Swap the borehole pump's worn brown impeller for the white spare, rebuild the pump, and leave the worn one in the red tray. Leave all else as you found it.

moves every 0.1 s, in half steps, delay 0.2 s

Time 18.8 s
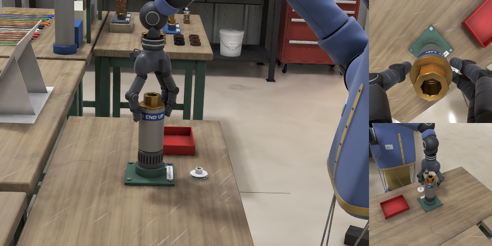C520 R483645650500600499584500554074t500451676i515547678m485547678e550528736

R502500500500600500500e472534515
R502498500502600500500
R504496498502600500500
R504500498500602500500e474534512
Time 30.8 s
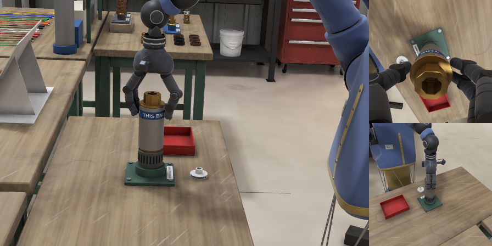C520 R483644650500600500415500552074t500451676i515548678m485547678e568512720

R502498496502602500500
R502496496500602500500
R500498498500604500500
R500498498500604500500
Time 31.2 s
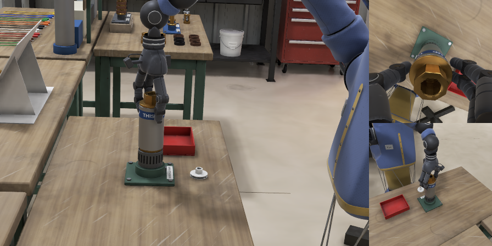C520 R483644649500600500475500597074t500451676i515548678m485547678e560518728

R500498496502602500500e468530519
R500498498502602500500
R502500498500604500500
R500500500500602500500e470534519
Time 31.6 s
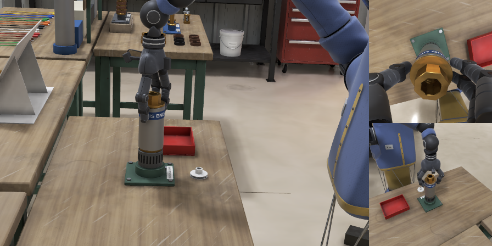C520 R483644650500600500551500586074t500451676i515548678m485547678e553524734

R500498500500604498500
R502496498502604500500
R502500498502600500500
R504498498500598500500e476532514
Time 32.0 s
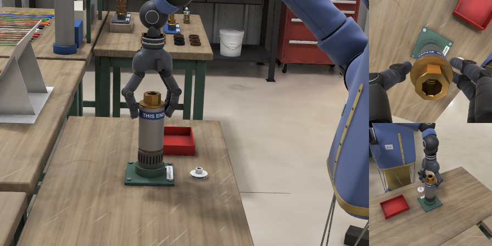C520 R483644650500600499597500524074t500451676i515548678m485547678e547531739

R502498500500598500500
R504498500500598500500
R502500498500598500500e476530508
R502498498500598498500
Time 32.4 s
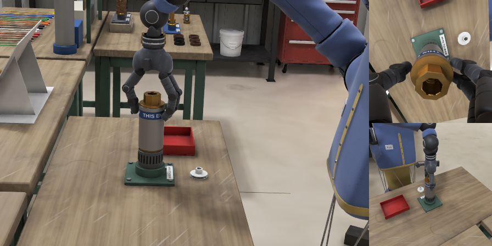C520 R483644650500600500588500452074t500451676i515548678m485547678e542538743

R502496498500598498500
R504498498502598500500e480530506
R504500498502598500500
R504498498500598500500e482526506
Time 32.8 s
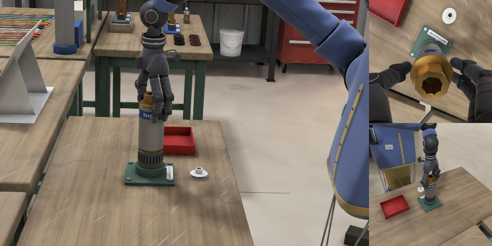C520 R483644650500600499532499405074t500451676i515548678m485547678e538544745

R504498498500596500500t500504500i500496500m500496500e488518504
R504498496500586500500t500505500i500495500m500495500e498500498
R504500496500570500500t500505500m500495500
R502498498500540500500t500505500i500495500m500495500
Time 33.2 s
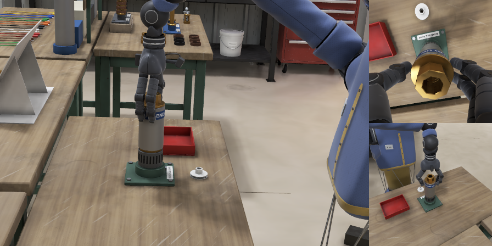C520 R483644650500600500461500408071t500453677i515546678m485546678e536547746

R502498498500508500500t500501500i500495500m500499500
R500498500500472500500t500506499m500495499
R502498500500444500500t500520496i500486498m500485498
R502498498500422500500t500532491i500476495m500476495
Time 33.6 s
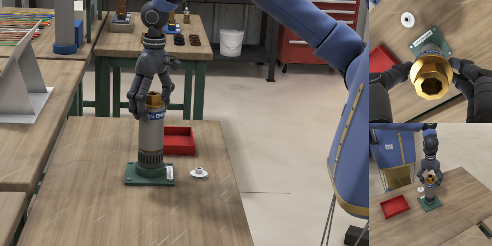C520 R483644650500600500443500418065t500456677i515543678m485543678e536547746

R502496498500406500500t500534489i500472493m500473493e514478488
R502496498502402500500t500535489i500471493m500472493
R502496496502402500500m500471493
R502496498500402500500i500471493e516474486
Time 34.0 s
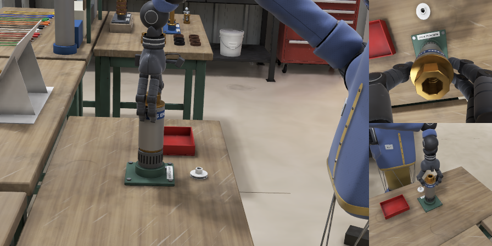C520 R483644650500600500500500400060t500459676i515542678m485541678e539543745

R502496498500402500500m500472493
R502496498500402502500
R502496498500402502500e520474484
R502496498500400500500
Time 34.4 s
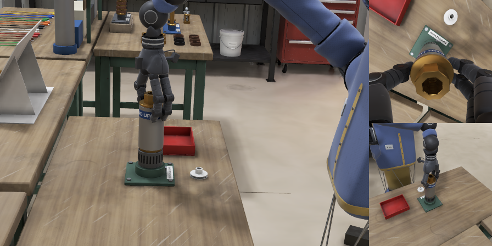C520 R483644650500600500567500426060t500459676i515542678m485541678e543537742

R502496498500398500500e522470478
R502496498500398502500
R502496498500396502500
R502496498500398500500e524470474
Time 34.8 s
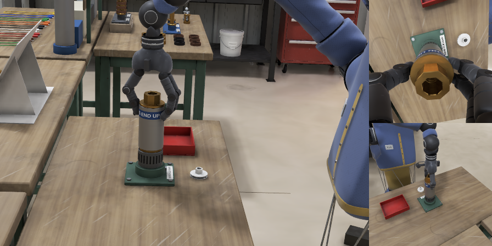C520 R483644649500600500600500493060t500459676i515542678m485541678e548530738

R502496498500398500500
R502496498500396502500
R502496500500396502500
R502496500500398502500e531470471
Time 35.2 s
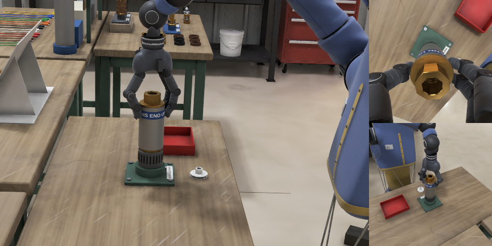C520 R483644649501600500576499565060t500459676i515542678m485541678e554523733

R502496500500398500500
R502496500500396500500
R500496500498398500500
R500496500498398500500e531476467
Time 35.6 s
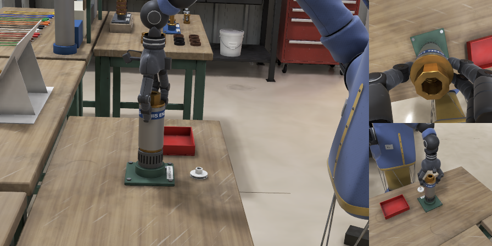C520 R483644649501600500509499600060t500459676i515542678m485541678e561517726

R500496500500396502500
R500496498500398502500
R502496498498398500500
R502496500498406500500e516490476
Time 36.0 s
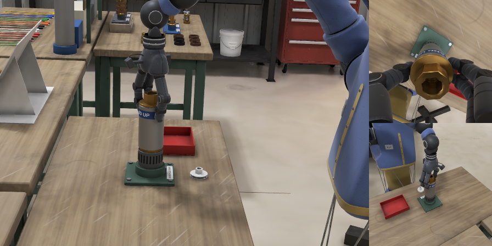C520 R483644650500600500436500577060t500459676i515542678m485541678e568511718

R502496498500420500500
R502492498500448500500
R502486496500478500500
R502482498
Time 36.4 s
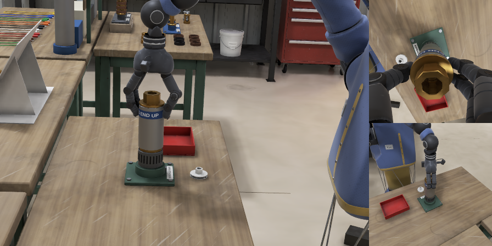C520 R484644650500600500403500523060t500459676i515542678m485541678e573508712

R502476498
R502478498
R502484498
R502482498
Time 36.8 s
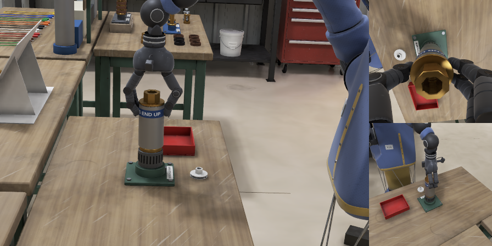C520 R483642650500600500402500518060t500459676i515542678m485541678e574508712

hold
R502488498
R502484498
R502470498
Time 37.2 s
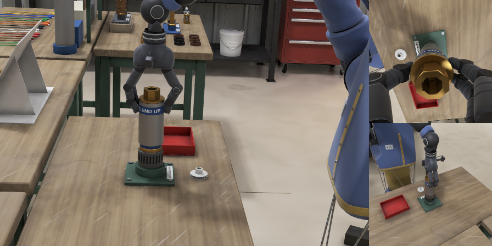C520 R484641650500600500402500518060t500459676i515542678m485541678e575507713

R502450498
R502436498
R502428498
R502426498
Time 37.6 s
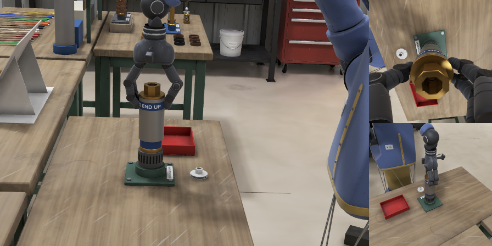C520 R484635650500600500402500518060t500459676i515542678m485541678e578505713

R502428498
R500428496
R492430494500506500500
R476434492500518500500
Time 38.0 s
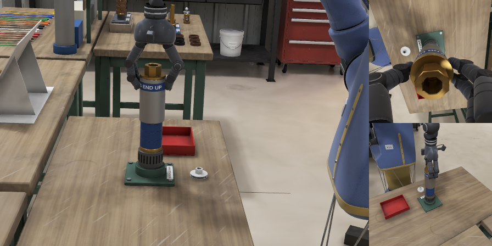C520 R484621650500600500402500518060t500459676i515542678m485541678e584501712

R448448487500536500500
R418470480500554500500
R404502478502566500500
R404530478502574500500
